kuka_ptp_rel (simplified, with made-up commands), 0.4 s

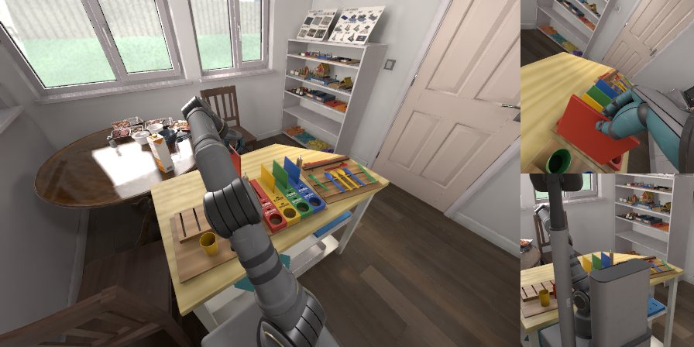R joints -18 32 -36 58 -18 83 87, 554 -129 288, 16 -2 -99, -9 -100 0, 1, tips 13 32 104, 17 46 105, 4 46 105. Torso joints 478. Base. Head -33 39. Camera 11 112 661, 65 -43 -63, -55 -83 0

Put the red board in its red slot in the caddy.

PTP_REL {A1 4.87, A2 -1.85, A3 -1.11, A4 7.39, A5 1.02, A6 -11.52, A7 -0.90}
GRIP(0.0)
